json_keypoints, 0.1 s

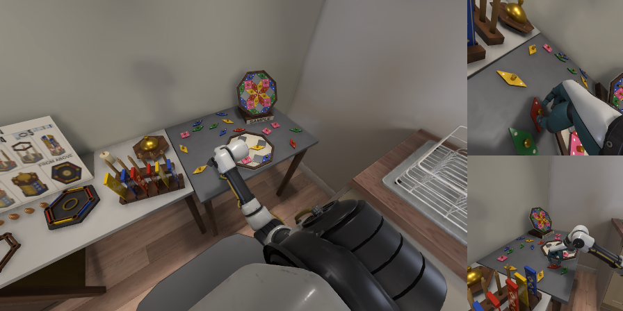R 495 -263 816, 3 0 -100, 100 -3 3, 12, tips 15 28 124, 15 67 125, 6 43 74, -10 40 66, -21 39 60. Base. Camera 78 -47 1433, 53 -37 -76, -55 -84 2
{"arm": {"points": [491.7, -263.2, 935.9, 479.3, -262.6, 815.5, 511.6, -263.6, 816.5], "thumb": [15.3, 28.1, 124.5], "index": [15.2, 67.3, 125.3], "middle": [6.4, 43.4, 74.0], "ring": [-10.1, 40.3, 65.9], "little": [-21.2, 39.3, 59.6]}, "base": [0.0, 0.0, 0.000]}

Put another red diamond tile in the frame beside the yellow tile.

{"arm": {"points": [491.3, -263.4, 927.3, 481.7, -263.1, 806.9, 508.8, -263.9, 807.8], "thumb": [15.3, 32.1, 124.5], "index": [15.2, 63.3, 125.3], "middle": [6.3, 43.7, 74.1], "ring": [-10.2, 40.2, 66.0], "little": [-21.6, 39.5, 59.5]}}
